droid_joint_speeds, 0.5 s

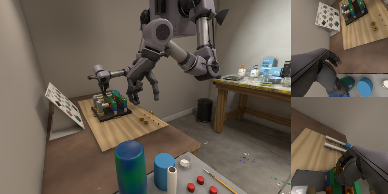R joints 10 4 78 -30 -102 112, 404 -407 140, 0 0 -100, -44 -90 0, 20, tips 11 29 124, 22 63 125, 5 66 126, -12 42 56, -28 39 52. L joints 9 20 119 31 -103 -49, 451 342 298, 4 38 -93, -52 80 30, 65, tips 15 -7 125, 24 -86 125, 5 -87 125, -11 -40 66, -27 -37 60. Torso joints 796. Base. Camera 697 741 466, -50 -81 -32, -84 54 -5

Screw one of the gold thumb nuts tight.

[0.00, 0.00, 0.01, 0.00, -0.01, 0.02, 0.93, -0.019, -0.060, 0.025, 0.002, 0.022, 0.008, 0.000, 0.033, 0.015, 0.000, 0.002, -0.002, -0.001, 0.002, -0.003, 0.00, 0.00, 0.00, 0.00, 0.00, 0.00, 0.33, 0.000, 0.000, 0.000, 0.000, 0.000, 0.000, 0.000, 0.000, 0.000, 0.000, 0.000, 0.000, 0.000, 0.000, 0.000, 0.000, 0.000, 0.000, 0.000]
